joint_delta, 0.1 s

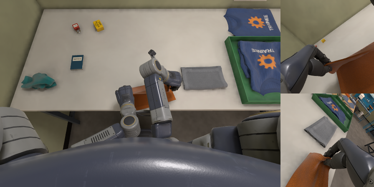R joints -87 26 78 87 -64 -92 88, 400 -157 96, 1 -4 -100, 18 -98 4, 0, tips 10 39 125, 22 50 126, 5 54 126, -12 47 122, -28 49 109. L joints -48 -18 -13 100 114 72 -91, 345 61 98, 40 9 -91, -89 -20 -41, 0, tips 14 -37 126, 22 -51 126, 5 -51 126, -13 -47 121, -28 -49 110. Torso joints 720. Base. Head 0 69. Camera 87 0 755, 36 0 -93, 0 -100 0

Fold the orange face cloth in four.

R437466538514531488527501t509534485i498483492m500490495r500500500l500500500 L492496473474476522546500t505466485i497519492m500509495r500500500l500500500 B500500500
